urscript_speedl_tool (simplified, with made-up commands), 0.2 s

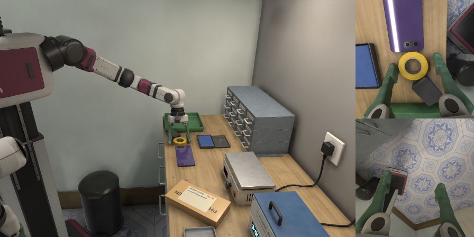R -302 424 271, 0 100 0, -65 0 -76, 100. L 9 569 1007, 6 96 -27, -97 -1 -25, 80. Camera 589, 0 41 91, 100 0 0

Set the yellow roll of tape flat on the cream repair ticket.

right: speedl(in_tool([0.000, 0.000, 0.000, 0.00, 0.00, 0.00]), a=5)
right: rq_move(0)
left: speedl(in_tool([-0.001, 0.001, 0.002, -0.01, 0.00, 0.00]), a=5)
left: rq_move(115)
